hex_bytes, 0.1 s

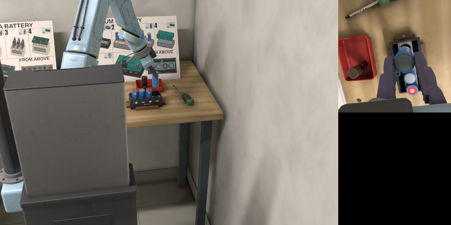R -55 691 1518, 45 88 11, 20 1 -98, 24. Camera 835, 1 50 86, 100 -1 0

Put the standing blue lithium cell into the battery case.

7D380884A82180680FDA6
